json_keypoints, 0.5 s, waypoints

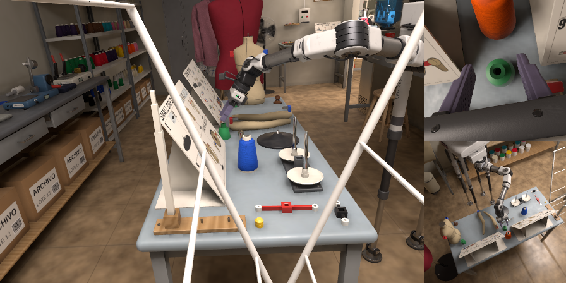R 884 -264 95, 55 -16 -82, -26 -96 1, 52. Base. Camera 1212 851 467, -22 -90 -38, -96 27 -8
{"arm": {"points": [818.3, -245.2, 194.1, 893.4, -228.9, 95.0, 874.3, -298.7, 95.5]}, "base": [0.0, 0.0, 0.000]}

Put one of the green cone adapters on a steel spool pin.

{"arm": {"points": [818.6, -242.8, 163.2, 892.8, -235.0, 65.1, 877.8, -289.2, 65.5]}, "base": [0.2, 0.1, 0.000]}
